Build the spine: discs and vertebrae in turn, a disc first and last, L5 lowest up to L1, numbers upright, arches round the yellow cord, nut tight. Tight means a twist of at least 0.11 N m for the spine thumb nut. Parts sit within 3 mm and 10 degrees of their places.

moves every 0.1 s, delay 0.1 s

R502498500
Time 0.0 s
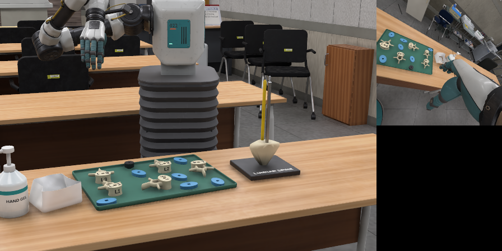C515 R427565679500600500507500400096t515488623i521606624m504606625r487607622l472604602e368557740

Rm500498500
Ri498500500m500481499r500489501l500498501
Ri496500500m500456485r500458494l502476507
Ri495500500m502445462r502437467l506446496
Rm502460457r503450448l507440468
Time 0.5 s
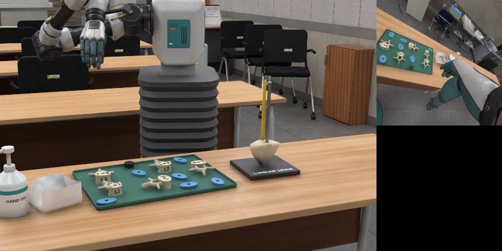C515 R427565679500600500507500400080t515488623i517606624m504560608r488561613l474575609e368557740

Ri498500500m502483470l505463455
Rr501497480l501490465
Rm500499494l500500486
Rm500500495r500501495l500501494
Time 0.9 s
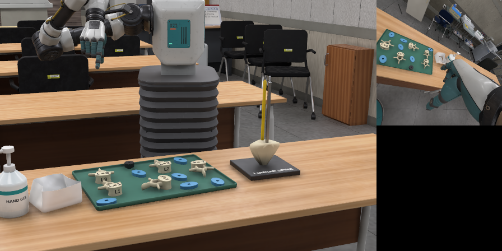C515 R427565679500600500507500400071t515488623i515605624m506543578r490539570l478538563e368557740

R502495501
R502489501r500500498e499490504
R502481501r500500499e500484504
R502473501499500500500e502478504
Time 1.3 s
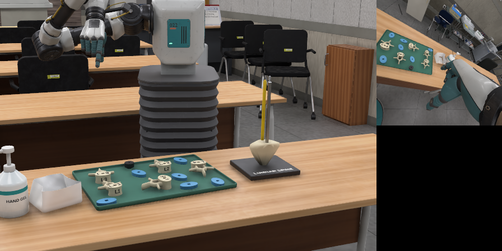C515 R427561679501600500507500400072t515488623i515606624m506543574r490540567l479539560e369555740

R502468501e504481498
R502470501e505482497
R502473500e504482498
R502478500e502481502
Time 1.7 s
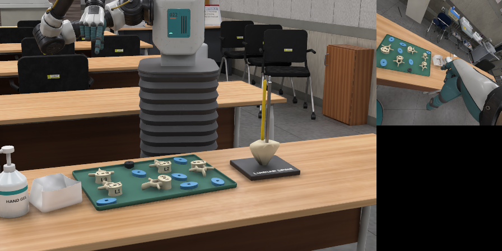C515 R427551679501600499507499400072t515488623i515606624m506543574r490540566l479539560e371549738

R502478500e502481503
R502478500e501480503
R502478500e501479504
R502479500e501479504
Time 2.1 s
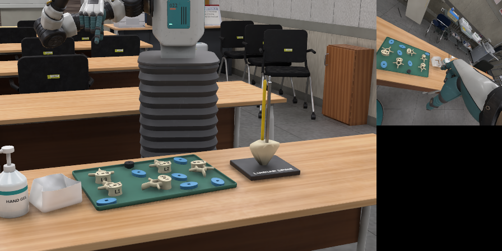C515 R427543679501600499507499400072t515488623i515606624m506543574r490540566l479539560e373543738

R502479500e500479504
R502480500e500479504
R502484500e498479508
R502491500501500500500e497485508
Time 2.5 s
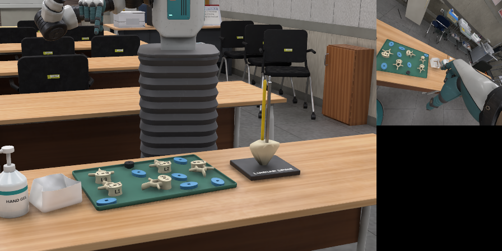C515 R427536679501600499507499400072t515488623i515606624m506543574r490540566l479539560e373536738

hold
hold
R501499499
hold
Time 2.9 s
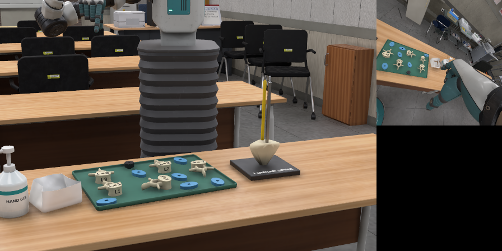C515 R427536679501600500507500400072t515488623i515606624m506543574r490540566l479539560e373535739

hold
hold
R504498500
R506498499500501497500
R509499498499502495500
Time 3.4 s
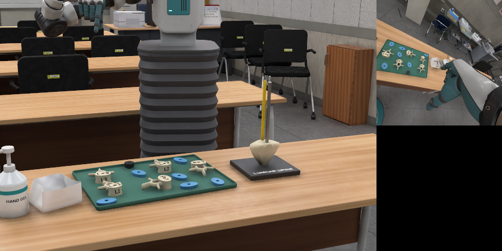C515 R427536679501600500507500400072t515488623i515606624m506543574r490540566l479539560e374535738

R512500497499502492500
R516501496500503489500
R520501495501504486500
R523501494501505483500
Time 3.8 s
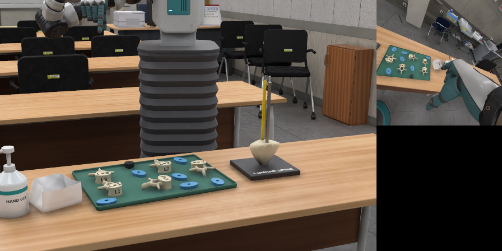C515 R432537678512599500503500400072t515488623i515606624m506543574r490540566l479539560e375538738

R526501493501505481500
R529501492501506478500
R531500492503507476500
R532498492504508473500
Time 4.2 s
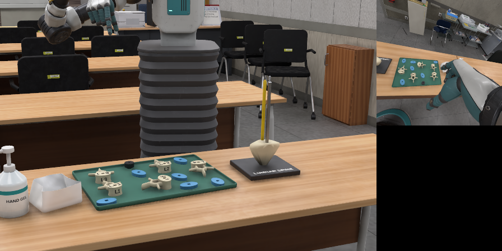C515 R442538675537593500496502400072t515488623i515606624m506543574r490540566l479539560e378543738

R533496492506509471500
R534494492507510468500
R534492492509511465500
R533490491511512463500
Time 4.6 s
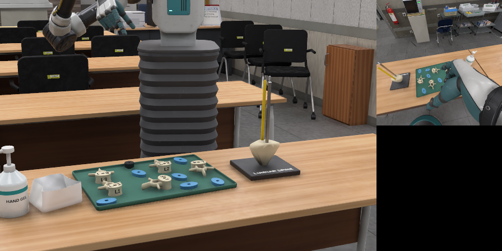C515 R455536672569572502488514402072t515488623i515606624m506543574r490540566l479539560e383550738

R530488491514512461500
R528486490516513459500
R524485489518513457500
R519485487520513456500
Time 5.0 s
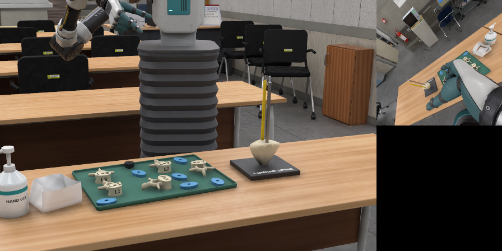C515 R467530669596530498486540409072t515488623i515606624m506543574r490540566l479539560e389560740

R514485485523513454500
R508486484525513453500
R503489483527512450500
R496492481529512449500
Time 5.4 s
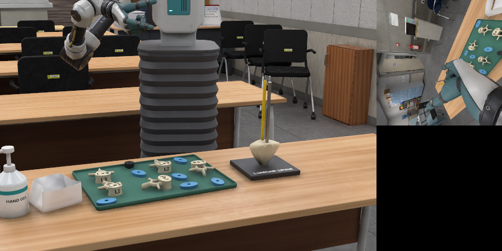C515 R472523662595475483505569428072t515488623i515606624m506543574r490540566l479539560e398569744

R490498479530511447500
R485503479531510447500
R481510479531510446500
R477516480532510445500
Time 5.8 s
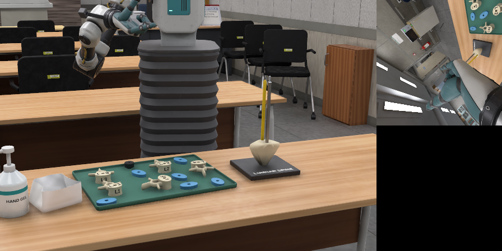C515 R466521653558435452548576456072t515488623i515606624m506543574r490540566l479539560e408578751

R472524480531509443500
R466531480530509439500
R459538478530511434500
R452545476528513431500
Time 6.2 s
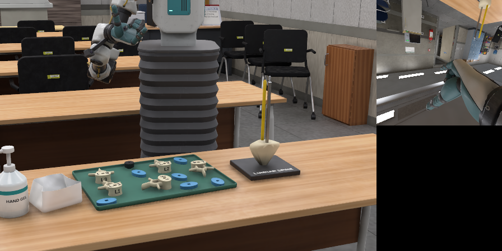C515 R452531644501440420589538473072t515488623i515606624m506543574r490540566l479539560e420584759

R445552473526516430500
R444559471523517433500
R448562473521518438500
R456567476520519443500
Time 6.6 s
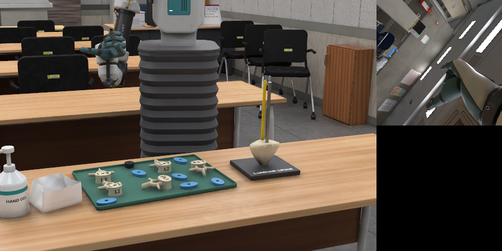C515 R430554633453493412585469457072t515488623i515606624m506543574r490540566l479539560e429586759

R466571482520519448500
R476575487521518451500
R487577493521517454500
R499575497521515457500
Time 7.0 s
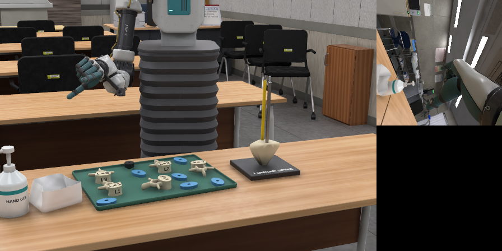C515 R418584627449551431540442429072t515488623i515606624m506543574r490540566l479539560e436586754

R509569500520514460500
R519560502520511464500
R526550502519509468500
R531539501517505472500
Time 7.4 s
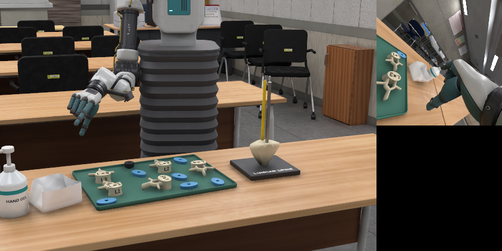C515 R423611628475586456499455411072t515488623i515606624m506543574r490540566l479539560e442585749

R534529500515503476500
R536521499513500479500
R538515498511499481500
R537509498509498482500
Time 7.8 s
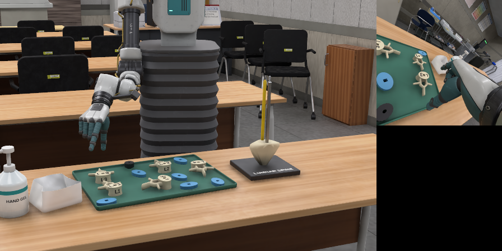C515 R436623629502597475486476404072t515488623i515606624m506543574r490540566l479539560e446583743

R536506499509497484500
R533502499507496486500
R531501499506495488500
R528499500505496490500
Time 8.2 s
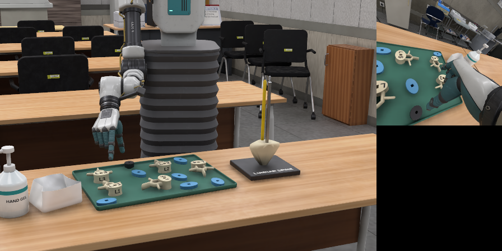C515 R450626628522597487486490402072t515488623i515606624m506543574r490540566l479539560e449581738

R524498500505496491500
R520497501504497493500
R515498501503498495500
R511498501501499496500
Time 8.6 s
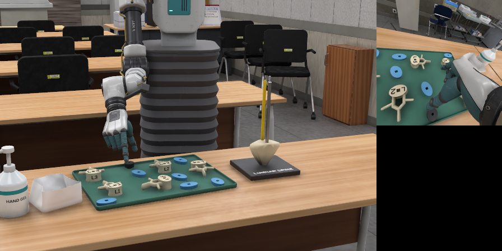C515 R459626629533594494490497401072t515488623i515606624m506543574r490540566l479539560e451579736

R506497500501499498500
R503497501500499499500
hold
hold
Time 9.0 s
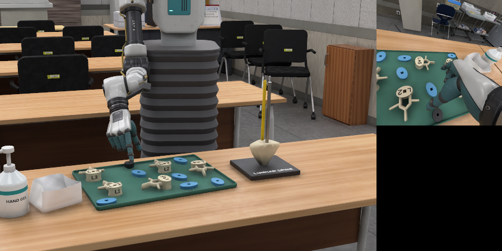C515 R461626629536593495491498400072t515488623i515606624m506543574r490540566l479539560e451579735

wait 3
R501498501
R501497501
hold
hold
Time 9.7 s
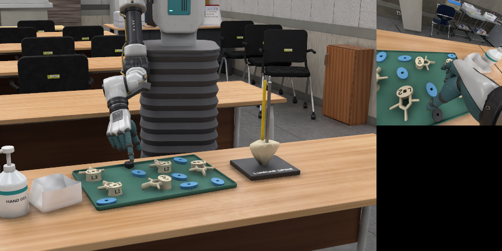C515 R461625629536593495491498400072t515488623i515606624m506543574r490540566l479539560e451579735

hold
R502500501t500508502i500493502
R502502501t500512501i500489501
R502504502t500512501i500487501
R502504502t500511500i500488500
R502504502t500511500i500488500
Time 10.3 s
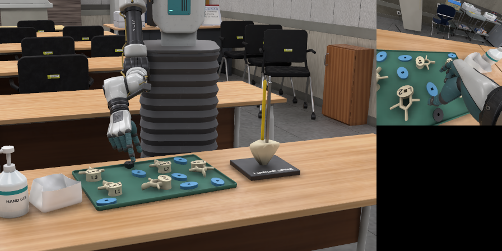C515 R462627629536593495491498400052t515500625i515592625m506543574r490540566l479539560e451579736

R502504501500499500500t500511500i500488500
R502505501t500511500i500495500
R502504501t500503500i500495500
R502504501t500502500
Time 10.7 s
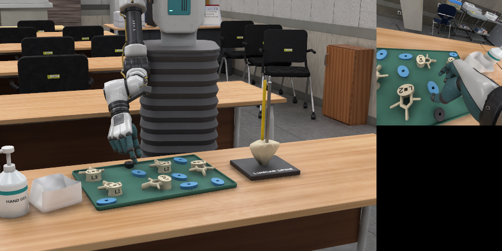C515 R462629629536593496492499400033t515514625i515580625m506543574r490540566l479539560e451579735

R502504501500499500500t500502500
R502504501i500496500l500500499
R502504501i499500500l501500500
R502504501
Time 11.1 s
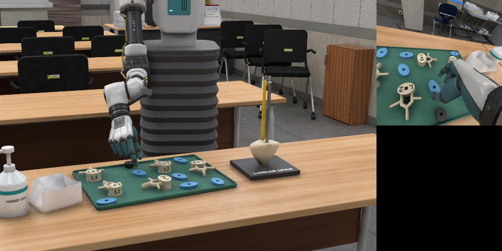C515 R463631630536593496493499400029t515515625i515576625m506543574r490540566l478539559e451579735

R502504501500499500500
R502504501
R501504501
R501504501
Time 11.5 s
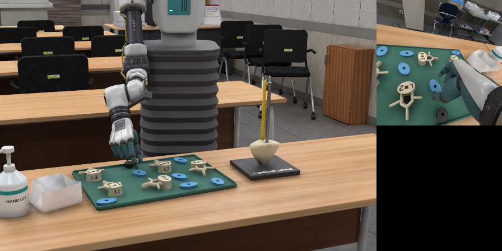C515 R463633630536593497494499400030t515516625i515577625m506543574r490540566l479539560e451579735

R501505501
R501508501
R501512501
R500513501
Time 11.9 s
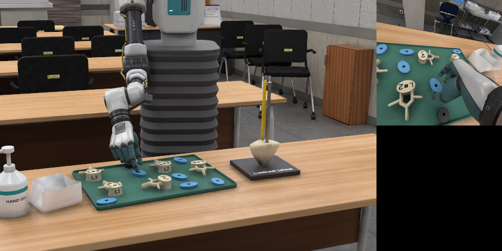C515 R463636630536593497494499400030t515516625i515578625m506543574r490540566l479539560e451579734

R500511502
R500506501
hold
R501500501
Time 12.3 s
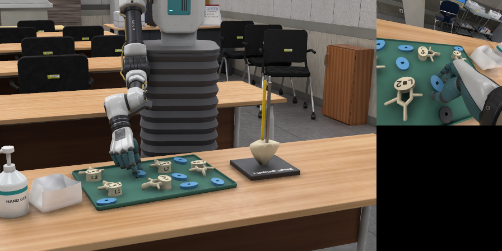C515 R463640630536593497494499400030t515515625i515578625m506543574r490540566l479539560e451578733

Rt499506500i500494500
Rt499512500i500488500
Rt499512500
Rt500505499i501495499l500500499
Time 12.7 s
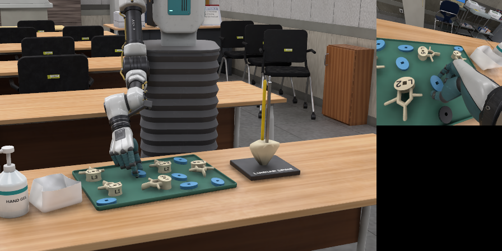C515 R463640630536593497494499400021t516520625i515571626m506543574r490540566l479539560e451578733

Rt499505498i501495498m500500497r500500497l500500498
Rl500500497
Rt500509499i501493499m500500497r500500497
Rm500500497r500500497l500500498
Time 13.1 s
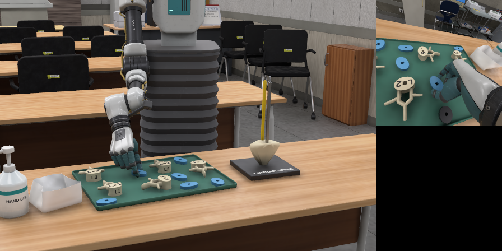C515 R463640630536593497494499400021t516521624i515569625m506543571r490540563l479539557e451578733

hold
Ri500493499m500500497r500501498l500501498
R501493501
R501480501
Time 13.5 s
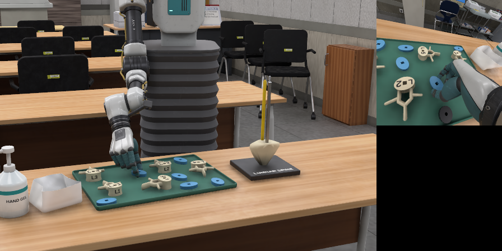C515 R463640630536593497494499400020t516522625i515570626m506543568r490541560l479540555e451578734

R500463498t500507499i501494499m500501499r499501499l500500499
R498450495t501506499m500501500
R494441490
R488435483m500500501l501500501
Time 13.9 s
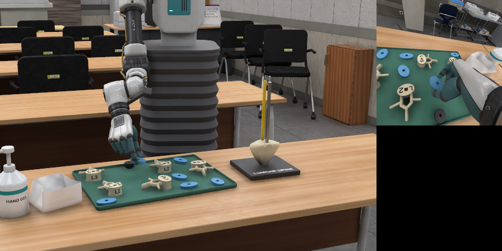C515 R462624628536593497494499400020t516522625i515570626m506544567r490541560l478540554e451578734

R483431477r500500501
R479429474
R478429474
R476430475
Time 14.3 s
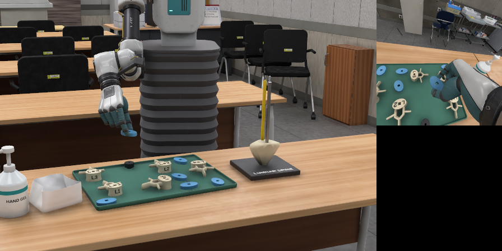C515 R455599619536593497494499400020t516522625i515570626m506544568r490541561l479540555e446572722

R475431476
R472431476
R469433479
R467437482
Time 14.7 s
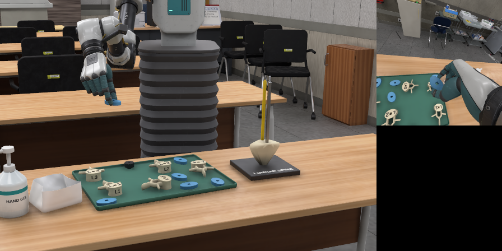C515 R445574609536593497494499400020t516522625i515570626m506544568r490541561l479540555e439559709

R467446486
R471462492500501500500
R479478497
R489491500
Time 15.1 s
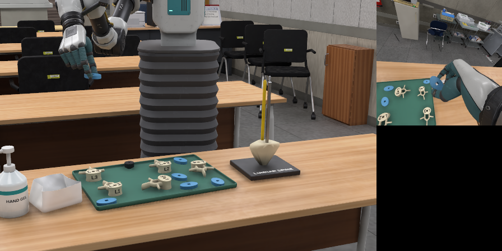C515 R433559605536593497493499400020t516522625i515570626m506544568r490541561l479540555e432548702

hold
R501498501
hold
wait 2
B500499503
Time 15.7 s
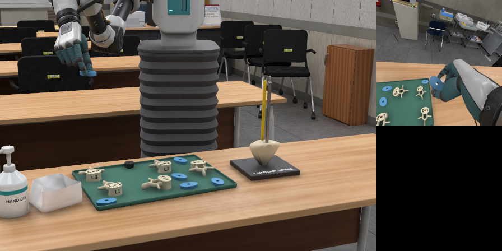C515 R432558605536593497493499400020t516522625i515570626m506544568r490541561l479540555e431547702

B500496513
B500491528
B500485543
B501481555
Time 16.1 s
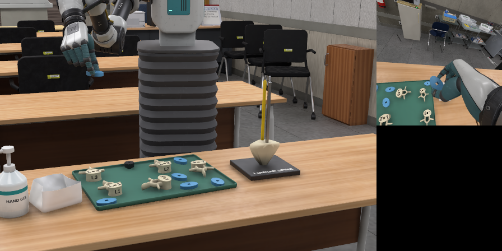C515 R442558601536593499500499400020t516522625i515570626m506544568r490541561l479540555e433547698

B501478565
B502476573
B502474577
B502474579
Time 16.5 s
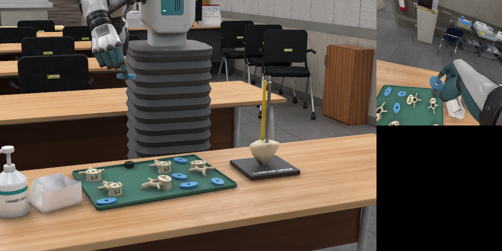C515 R468559593536593506520499402020t516522625i515570626m506544568r490541561l479540555e441547687

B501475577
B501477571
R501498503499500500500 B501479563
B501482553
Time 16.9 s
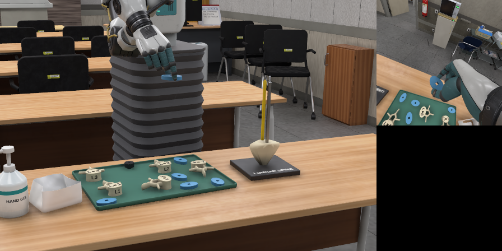C515 R497558592534593513540499408020t516522625i515570626m506544568r490541561l479540555e451547678

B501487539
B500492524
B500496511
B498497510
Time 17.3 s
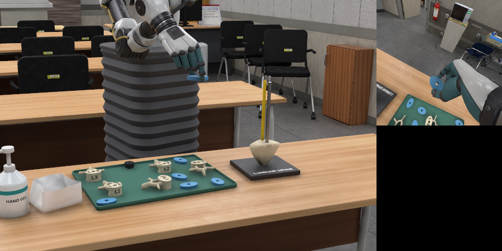C515 R508559592532593516547499412020t516522625i515570626m506544568r490541561l479540555e456548675

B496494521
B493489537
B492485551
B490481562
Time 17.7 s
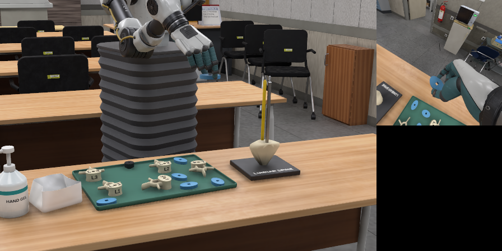C515 R520559597531593518555498416020t516522625i515570626m506544568r490541561l479540555e459548674

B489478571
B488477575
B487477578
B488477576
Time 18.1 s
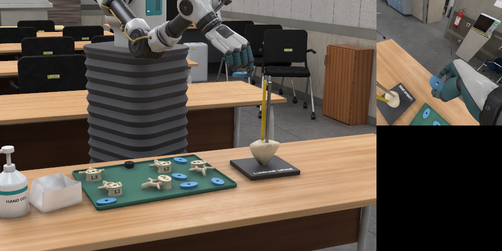C515 R544559610527593525571498429020t516522625i515570626m506544568r490541561l479540555e470548674

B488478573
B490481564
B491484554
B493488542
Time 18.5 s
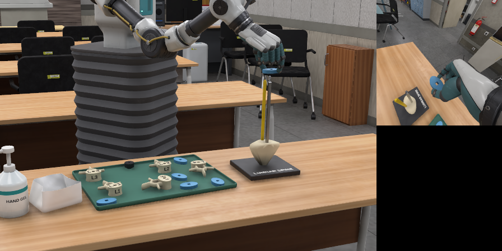C515 R564559627521593529583498444020t516522625i515570626m506544568r490541561l479540555e479548675

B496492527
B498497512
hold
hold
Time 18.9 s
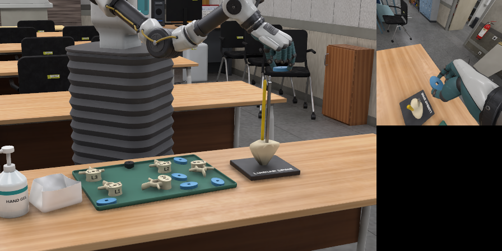C515 R569559632520593530586498448020t516522625i515570626m506544568r490541561l479540555e481548676

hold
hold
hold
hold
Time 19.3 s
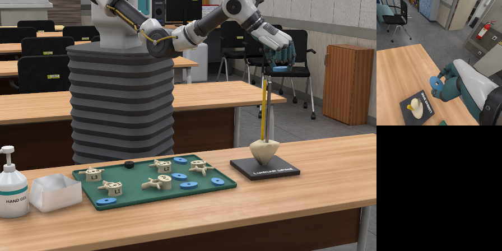C515 R568559632520593530585498448020t516522625i515570626m506544568r490541561l479540555e481548676

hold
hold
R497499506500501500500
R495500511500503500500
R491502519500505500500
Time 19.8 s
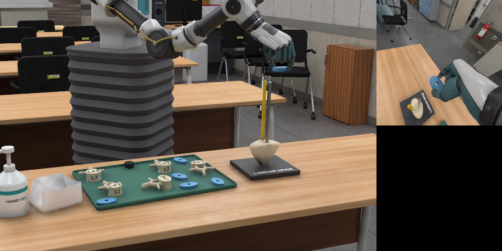C515 R568559633520593530585499447020t516522625i515570626m506544568r490541561l479540555e480549677

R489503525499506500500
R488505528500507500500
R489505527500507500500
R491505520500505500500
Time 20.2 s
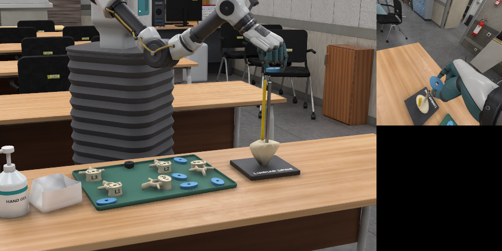C515 R564561642523593528580498440020t516522625i515570626m506544568r490541561l479540555e477559684

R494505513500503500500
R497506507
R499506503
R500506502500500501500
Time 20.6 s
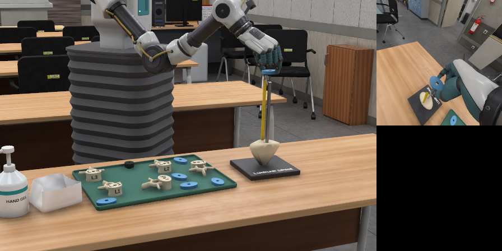C515 R562564645524593527578498437020t516522625i515570626m506544568r490541561l479540555e476562687

R500506501
R499506502
R499508501
R499509501
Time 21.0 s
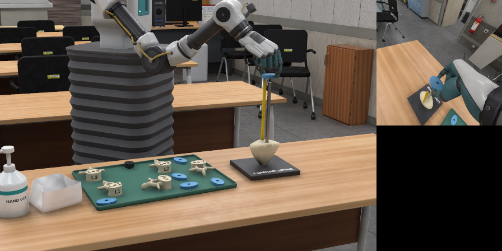C515 R562567645523593527578499437020t516522625i515570626m506544568r490541561l479540555e475563687

R500509501
R499508502
R500507502
R499504502
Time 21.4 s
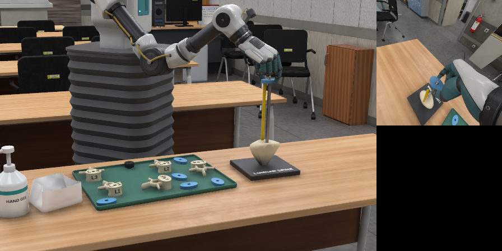C515 R562571645523593527578499437020t516522625i515570626m506544568r490541561l479540555e474564688

R500501501
hold
hold
hold
R499513502
